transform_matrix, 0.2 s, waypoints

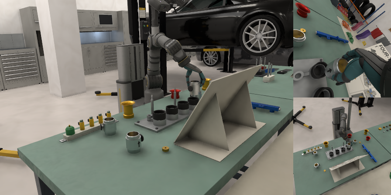R 458 -117 151, 0 0 -100, 78 63 0, 46, tips 12 10 105, 18 68 105, 2 68 105. Base. Camera 1095 -1092 419, -68 67 -28, 71 70 -4
matrix: -0.630 0.777 0.004 0.458 0.777 0.630 -0.004 -0.117 -0.005 0.000 -1.000 0.151; gripper: 0.046; thumb: 0.012 0.010 0.105; index: 0.018 0.068 0.105; middle: 0.002 0.068 0.105
base: 0.000 0.000 0.000

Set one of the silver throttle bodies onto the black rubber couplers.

matrix: -0.641 0.768 0.002 0.441 0.768 0.641 -0.005 -0.177 -0.006 -0.001 -1.000 0.147; gripper: 0.032; thumb: 0.015 0.048 0.093; index: 0.017 0.041 0.098; middle: 0.003 0.054 0.101
